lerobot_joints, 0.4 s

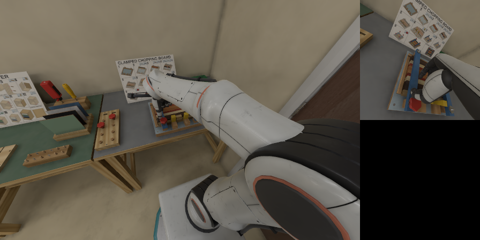R joints -13 -15 123 -38 47 31, 535 65 116, 0 0 -100, 96 -27 0, 24, tips 27 35 176, 22 101 178, 9 61 105, -14 59 92, -30 56 84. Torso joints 369. Base. Head -19 47. Camera 17 131 595, 65 -23 -73, -33 -94 0
{"j1.pos": -13.0, "j2.pos": -14.8, "j3.pos": 123.4, "j4.pos": -38.3, "j5.pos": 47.4, "j6.pos": 31.2, "grip.pos": 18, "thumb_x.pos": 27.3, "thumb_y.pos": 35.5, "thumb_z.pos": 176.3, "index_x.pos": 21.7, "index_y.pos": 101.0, "index_z.pos": 177.6, "middle_x.pos": 8.8, "middle_y.pos": 61.5, "middle_z.pos": 105.3, "ring_x.pos": -14.0, "ring_y.pos": 58.5, "ring_z.pos": 92.2, "little_x.pos": -30.0, "little_y.pos": 55.6, "little_z.pos": 84.3, "t1.pos": 368.8, "forward.pos": 0.0, "left.pos": 0.0, "turn_left.pos": 0.0, "pan.pos": -19.1, "tilt.pos": 46.8}

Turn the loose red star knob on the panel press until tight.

{"j1.pos": -8.7, "j2.pos": -21.0, "j3.pos": 128.8, "j4.pos": -31.0, "j5.pos": 43.9, "j6.pos": 20.3, "grip.pos": 19, "thumb_x.pos": 17.4, "thumb_y.pos": 32.8, "thumb_z.pos": 176.5, "index_x.pos": 21.7, "index_y.pos": 101.0, "index_z.pos": 177.6, "middle_x.pos": 8.7, "middle_y.pos": 61.9, "middle_z.pos": 105.3, "ring_x.pos": -14.0, "ring_y.pos": 57.2, "ring_z.pos": 93.5, "little_x.pos": -29.7, "little_y.pos": 55.8, "little_z.pos": 83.6, "t1.pos": 368.8, "forward.pos": 0.0, "left.pos": 0.0, "turn_left.pos": 0.0, "pan.pos": -19.1, "tilt.pos": 46.8}
